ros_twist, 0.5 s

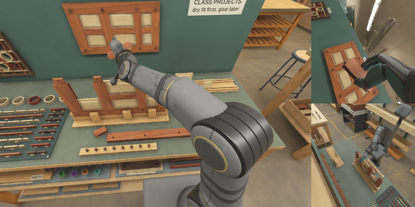R 581 252 1204, 83 0 -56, 50 46 74, 25, tips 12 20 105, 19 58 105, 5 58 106. Base. Head -5 48. Camera 18 152 1493, 67 -6 -74, -9 -100 0

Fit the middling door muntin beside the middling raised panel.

twist: {linear: {x: -0.148, y: 0.217, z: -0.025}, angular: {x: 0.52, y: -0.59, z: -0.20}}
gripper: {position: 0.011}
thumb: {thumb_x: 0.000, thumb_y: 0.000, thumb_z: 0.000}
index: {index_x: 0.000, index_y: 0.000, index_z: 0.000}
middle: {middle_x: 0.000, middle_y: 0.000, middle_z: 0.000}
cmd_vel: {linear: {x: 0.000, y: 0.000}, angular: {z: 0.000}}
head: {pan: 0.00, tilt: 0.00}
